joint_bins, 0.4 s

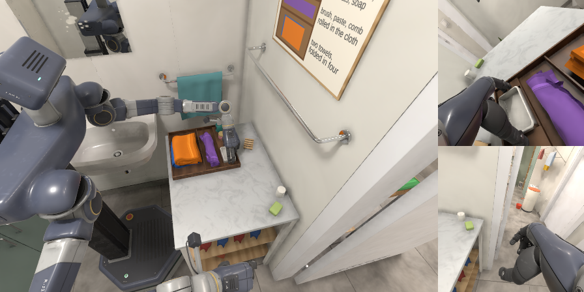R joints 95 81 -76 97 93 -55 20, 487 -420 191, 22 38 -90, 96 -25 13, 34, tips 15 13 125, 15 80 125, 6 43 74, -10 40 66, -21 39 60. L joints 23 70 -67 44 95 -80 -75, 601 117 31, 0 0 -100, -1 100 0, 96, tips 16 12 123, 24 -106 124, 6 -106 125, -10 -40 66, -21 -39 59. Torso joints 510. Base. Camera 404 -550 850, 15 66 -74, 97 -23 -1

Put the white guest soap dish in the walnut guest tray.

128 128 128 128 128 128 128 89 128 128 128 128 128 128 128 128 128 128 128 128 128 128 128 129 131 130 131 128 125 132 255 128 128 128 128 128 128 128 127 128 128 128 128 128 128 128 128 128 128 128
